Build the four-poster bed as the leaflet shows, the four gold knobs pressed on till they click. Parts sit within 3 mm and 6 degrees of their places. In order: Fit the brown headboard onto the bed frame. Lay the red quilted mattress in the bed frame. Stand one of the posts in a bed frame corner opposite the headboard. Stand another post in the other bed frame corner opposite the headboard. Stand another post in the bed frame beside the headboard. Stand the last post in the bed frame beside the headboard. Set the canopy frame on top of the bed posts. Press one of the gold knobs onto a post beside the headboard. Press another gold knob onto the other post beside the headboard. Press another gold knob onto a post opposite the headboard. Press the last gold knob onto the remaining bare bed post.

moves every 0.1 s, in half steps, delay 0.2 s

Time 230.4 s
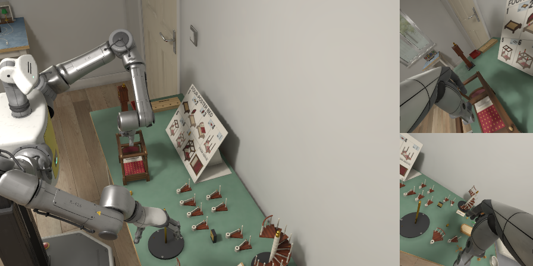C539 R472765450500600500597500526104t509490633i525612635m507613635r489613631e380667419 L429792598499600504532504405011t517469622i518429623m507453580r489456571e423694636

L497494501
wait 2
Li500501501
Lt499503503i499496505
Lt497514510i498483511
Lt494530513i498468511
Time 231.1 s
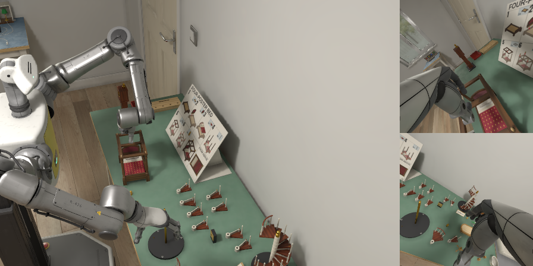C539 R472765450500600500597500526104t509490633i525612635m507613635r489613631e380667419 L429790598499600504532504405011t517469622i518429624m507453580r489456571e422693637

Lt494534508i499466505
Lt496528501i501478500
Li501491498
hold
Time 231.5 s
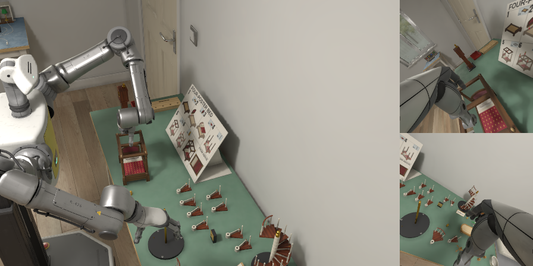C539 R472765450500600500597500526104t509490633i525612635m507613635r489613631e380667419 L429790598499600504532504405061t510500635i515393636m507453580r489456571e422693637

hold
L484500484500494500500t501497500i499500500
L469502460500488500500t501493501i500503500e517504468
L455506434498482499500t501490501i500506500e526508448
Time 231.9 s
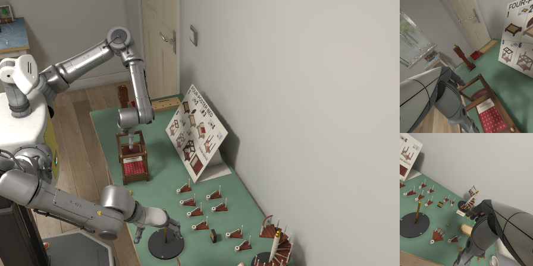C539 R472765450500600500597500526104t509490633i525612635m507613635r489613631e380667419 L429790598499600504533504406071t509510633i516392635m507453580r489456571e422693636

L448510417498478499500t502490500i501509500
L456526407498476499500t502489500i500510500
L473546404496474499500t502490500i500510500
L495562408496472499500t502491500i500511500
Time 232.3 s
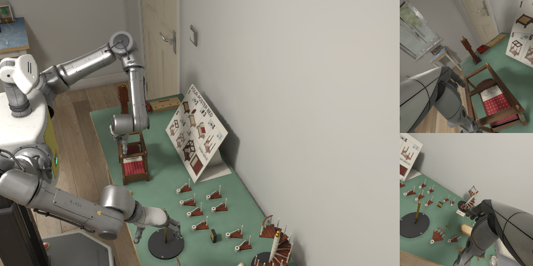C539 R472765450500600500597500526104t509490633i525612635m507613635r489613631e380666419 L420792583499600504545504411055t511498634i516400636m507453580r489456571e429697622

L514574416496472501500t502490500i500510500
L526586431496474499500t502490500i500510500
L535592446494474498500t502490500i500510500
L541592474495474496500t501492500i500511500e513576481
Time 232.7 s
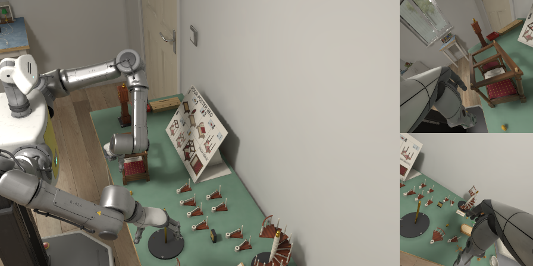C539 R472765450500600500597500526104t509490633i525612635m507613635r489613631e380666420 L420805564498600503562503421036t513486634i516413636m507453580r489456571e436712608

L540588499495476496500t501493500i500511499e507566498
L531568515497482497500t501493500i500506499e503550510
L519544519499488497500i500503500e501534515
L508520513499494497500t500493498i501510498m500500499r500500499
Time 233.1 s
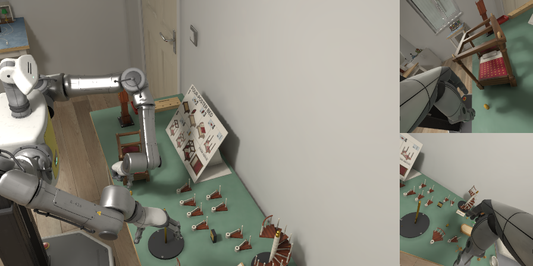C539 R472765450500600500597500526104t509490633i525612635m507613635r489613631e379667420 L429824560499600501574501433020t514476634i516426635m507453580r489456571e438726606

L503508505t500501500i499500500m500501500r500501500
Lt500499500i499501500
L499498502t500496500i500503500r500500501
Lt502479494i504521493m500500497r500499498
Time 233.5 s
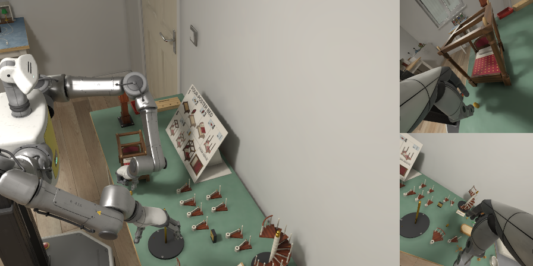C539 R472765450500600500597500526104t509490633i525612635m507613635r489613631e380666419 L431828561500600500577500436013t515471633i517431635m507453580r489457571e438728608

Lt500500501i500499500m500499500r500499500
L497502501t499504502
L497512501
L499524502m500500501
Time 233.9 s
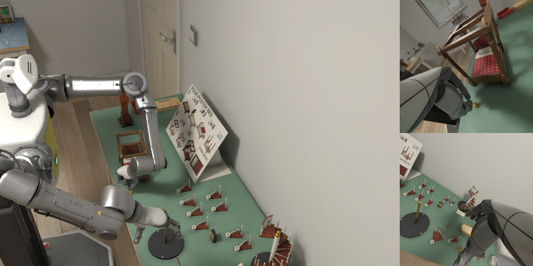C539 R472765450500600500597500526104t509490633i525612635m507613635r489613631e380666419 L431828562500600500577500436001t517462632i518438633m507453579r489456570e438728608

L499530502t500501500
L499530502
L497524501
L497518501
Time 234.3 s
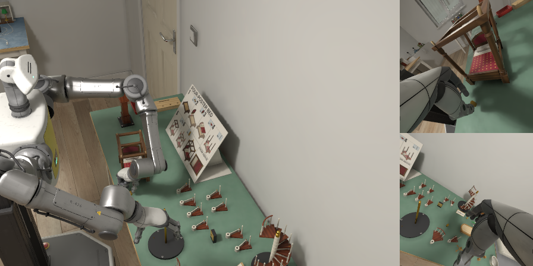C539 R472765450500600500597500526104t509490633i525612635m507613635r489613631e380666419 L431834562500600500577500436011t515469635i517430635m507453580r489456571e438732607

L497510501
hold
hold
hold
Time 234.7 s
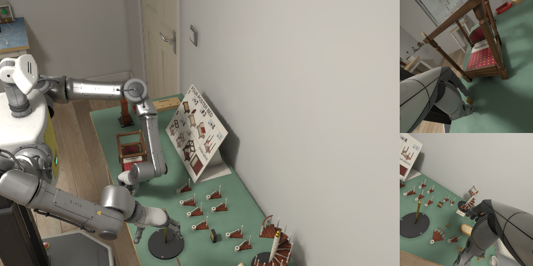C539 R472765450500600500597500526104t509490633i525612635m507613635r489613631e380666419 L431837562500600500577500436011t515469634i517430635m507453580r489456571e438735606

Lt501496500i500501501
Lt501494500i500503501
Li500504500
Lt501495500i501507500
Lt501496500i501506500
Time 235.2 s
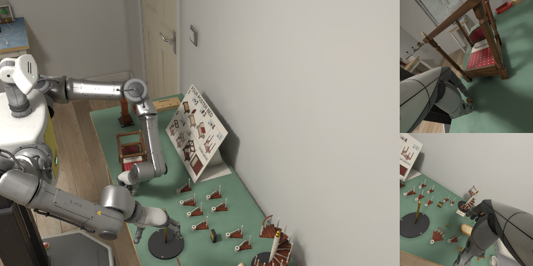C539 R472765450500600500597500526104t509490633i525612635m507613635r489613631e380666419 L431837562500600500577500436005t516464634i517432636m507453580r489456571e438734606

Lt501496500i501506500
Lt500499499i500503499
L497500501t500496498i500505498m500500498r500500498
L496490501m500500496r500500497
